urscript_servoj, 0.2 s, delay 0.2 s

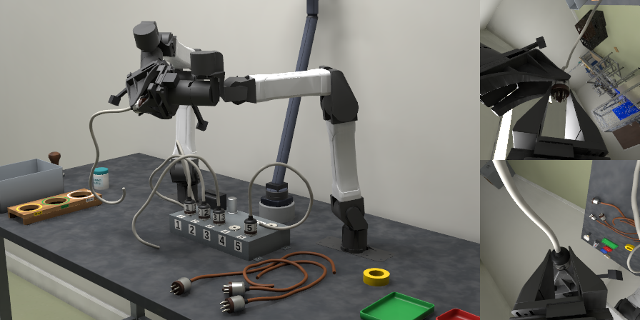R joints 28 -11 82 46 73 -66, 405 -102 366, 61 66 -45, -65 9 -75, 31. L joints 34 6 87 -1 54 35, 398 -75 375, 34 -94 -3, 75 29 -59, 31. Camera 1538 1267 692, -71 -65 -25, -67 74 -2
servoj([0.4940, -0.1845, 1.4385, 0.8018, 1.2760, -1.1539]) # right
rq_move(150) # right
servoj([0.5944, 0.1036, 1.5103, -0.0106, 0.9374, 0.6134]) # left
rq_move(151) # left

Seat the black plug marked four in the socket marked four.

servoj([0.4939, -0.1845, 1.4385, 0.7955, 1.2753, -1.1553]) # right
rq_move(86) # right
servoj([0.5941, 0.1055, 1.5082, -0.0095, 0.9354, 0.6133]) # left
rq_move(185) # left
